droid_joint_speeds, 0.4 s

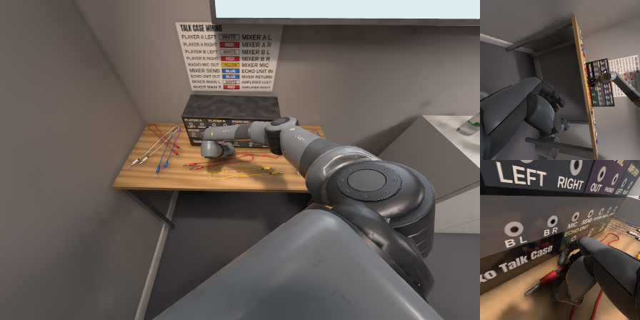R joints 57 35 -78 52 -145 72 -32, 659 -281 802, 41 0 -91, -4 -100 -1, 12, tips 17 26 108, 26 66 109, 6 44 75, -13 40 66. L joints -53 24 -25 74 -28 68 129, 84 146 786, 21 -96 19, -87 -9 49, 24, tips 16 -27 124, 25 -67 125, 6 -67 125, -14 -67 121. Torso joints 742. Base. Head -32 52. Camera 112 -40 1490, 52 -33 -79, -54 -84 0

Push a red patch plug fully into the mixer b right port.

[0.00, 0.00, 0.00, 0.00, 0.00, 0.00, 0.00, 0.89, 0.000, 0.000, -0.002, 0.000, 0.000, 0.000, 0.000, 0.000, 0.000, 0.000, 0.000, 0.000, 0.00, 0.00, 0.00, 0.00, 0.00, 0.00, 0.00, 0.75, 0.000, 0.000, 0.000, 0.000, 0.000, 0.000, 0.000, 0.000, 0.000, 0.000, 0.000, 0.000, 0.000, 0.000, 0.000, 0.000, 0.00, 0.00]
